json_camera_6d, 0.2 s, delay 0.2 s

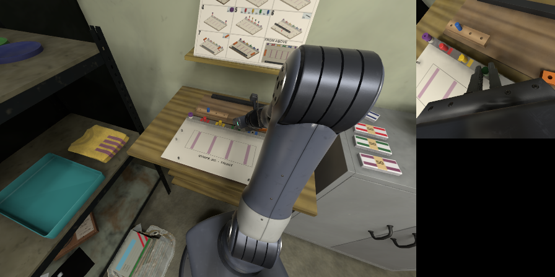R 136 -78 754, -30 -2 95, 91 -31 28, 15. Base. Camera 601, 0 -65 -76
{"arm": {"position": [0.136, -0.078, 0.754], "rotation": [-0.291, -0.950, -0.115, 0.908, -0.312, 0.281], "gripper": 0.015}, "base": [0.000, 0.000, 0.000]}

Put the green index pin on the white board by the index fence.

{"arm": {"position": [0.136, -0.077, 0.755], "rotation": [-0.292, -0.950, -0.114, 0.907, -0.313, 0.280], "gripper": 0.000}, "base": [0.000, 0.000, 0.000]}
